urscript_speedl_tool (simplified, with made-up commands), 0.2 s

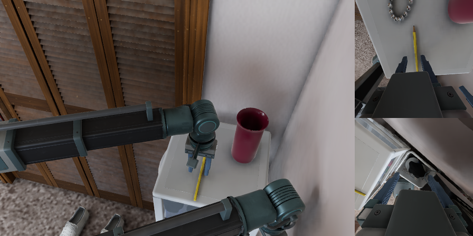R 208 811 283, 0 100 0, 32 0 -95, 80. L 65 811 499, 0 100 -1, 97 0 -24, 36. Camera 1929, 0 76 66, 100 0 0

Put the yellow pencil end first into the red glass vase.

right: speedl(in_tool([0.000, -0.001, 0.061, 0.00, 0.00, 0.00]), a=5)
right: rq_move(0)
left: speedl(in_tool([0.001, -0.001, 0.061, 0.00, 0.00, 0.00]), a=5)
left: rq_move(139)
